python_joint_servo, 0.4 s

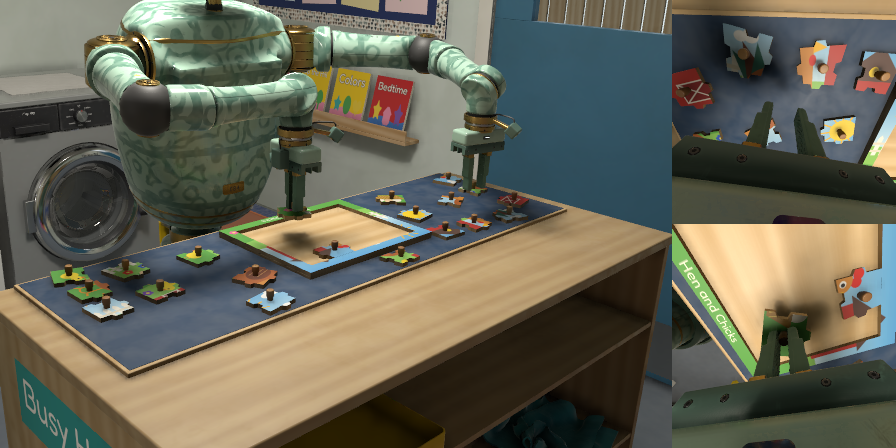R joints 95 24 -90 111 -131 109 -31, 430 -58 84, 1 -1 -100, 99 -13 1, 12. L joints 101 50 -97 82 -120 101 -12, 568 339 83, 0 0 -100, -22 -98 0, 29. Torso joints 265. Base. Camera 1515 -1016 560, -67 66 -34, 70 72 3
right.servo_j([1.665, 0.421, -1.573, 1.930, -2.286, 1.907, -0.540])
right.gripper.move(0.012)
left.servo_j([1.766, 0.875, -1.692, 1.424, -2.091, 1.758, -0.215])
left.gripper.move(0.029)
torso.move(0.265)
base.move(0.000, 0.000, 0.000)

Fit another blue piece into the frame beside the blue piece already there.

right.servo_j([1.694, 0.154, -1.621, 1.852, -2.247, 1.858, -0.728])
right.gripper.move(0.000)
left.servo_j([1.759, 0.965, -1.700, 1.155, -2.057, 1.747, -0.399])
